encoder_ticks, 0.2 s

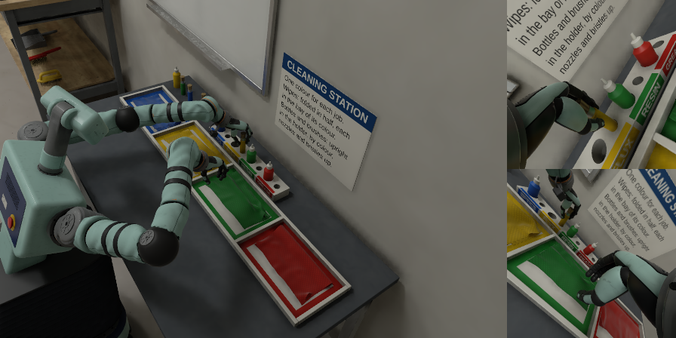R joints 157 95 -105 121 -119 86 -146, 568 -253 158, 7 0 -100, 100 -1 7, 27, tips 13 19 104, 18 59 105, 3 59 105. L joints 121 16 -53 34 75 -66 40, 807 -79 84, 20 -9 -97, -89 39 -22, 15, tips 13 -24 104, 18 -52 105, 3 -53 105. Torso joints 42. Base. Camera 79 -1031 1066, 47 56 -68, 81 -59 7
3838,3131,856,3425,699,3027,389,27,13,19,104,18,59,105,3,59,105,3422,2229,1441,2430,2902,1291,2501,15,13,-24,104,18,-52,105,3,-53,105,42,0,0,2048

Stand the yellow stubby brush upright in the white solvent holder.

3838,3131,856,3425,699,3027,389,27,13,19,104,18,59,105,3,59,105,3410,2231,1438,2440,2894,1298,2506,0,14,-38,100,17,-44,103,3,-49,103,42,0,0,2048
